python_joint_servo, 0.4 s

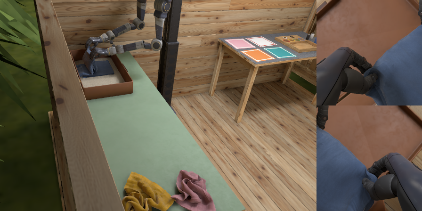R joints 29 10 -44 65 -17 6 19, 603 -103 159, 65 13 -75, 71 26 65, 0, tips 23 48 119, 21 65 127, 5 58 126, -12 46 119, -28 52 109. L joints 25 11 -49 65 -107 -13 117, 603 81 161, 66 -9 -75, -73 15 -66, 0, tips 23 -46 121, 21 -62 127, 6 -56 126, -13 -48 122, -27 -51 109. Torso joints 790. Base. Camera 923 2134 1165, -34 -74 -58, -93 36 9
right.servo_j([0.501, 0.174, -0.771, 1.142, -0.293, 0.105, 0.325])
right.gripper.move(0.000)
right.move_thumb(0.023, 0.048, 0.119)
right.move_index(0.021, 0.065, 0.127)
right.move_middle(0.005, 0.058, 0.126)
right.move_ring(-0.012, 0.046, 0.119)
right.move_little(-0.028, 0.052, 0.109)
left.servo_j([0.431, 0.191, -0.862, 1.138, -1.870, -0.228, 2.040])
left.gripper.move(0.000)
left.move_thumb(0.023, -0.046, 0.121)
left.move_index(0.021, -0.062, 0.127)
left.move_middle(0.006, -0.056, 0.126)
left.move_ring(-0.013, -0.048, 0.122)
left.move_little(-0.027, -0.051, 0.109)
torso.move(0.790)
base.move(0.000, 0.000, 0.000)

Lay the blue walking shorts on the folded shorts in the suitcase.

right.servo_j([0.806, 0.153, -1.105, 1.221, -0.377, 0.017, 0.447])
right.move_thumb(0.022, 0.077, 0.101)
right.move_index(0.019, 0.032, 0.112)
right.move_middle(0.005, 0.043, 0.118)
left.servo_j([0.372, 0.108, -0.731, 1.220, -1.521, -0.169, 1.616])
left.move_thumb(0.022, -0.080, 0.099)
left.move_index(0.019, -0.028, 0.111)
left.move_middle(0.005, -0.041, 0.118)
